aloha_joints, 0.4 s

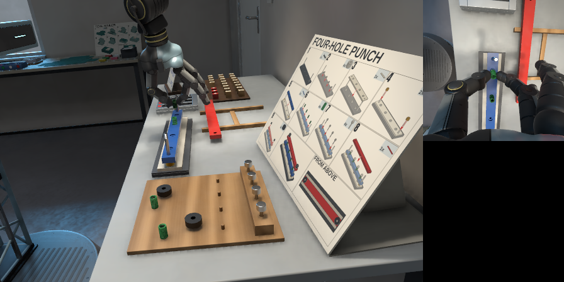R joints 7 42 14 124 32 11 -33, 601 113 99, 8 27 -96, 99 6 10, 8, tips 0 -17 176, 30 95 176, 0 15 178, -30 95 177. Torso joints 590. Base. Camera 768 -801 360, -7 91 -40, 100 4 -8
[0.130, 0.731, 0.239, 2.164, 0.564, 0.200, -0.583, 0.06, 0.000, -0.017, 0.176, 0.030, 0.095, 0.176, 0.000, 0.015, 0.178, -0.030, 0.095, 0.177, 0.590, 0.000, 0.000, 0.000]

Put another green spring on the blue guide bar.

[0.164, 0.784, 0.267, 2.143, 0.563, 0.190, -0.602, 0.00, 0.000, -0.011, 0.174, 0.030, 0.095, 0.176, 0.000, 0.006, 0.175, -0.030, 0.095, 0.177, 0.591, 0.000, 0.000, 0.000]
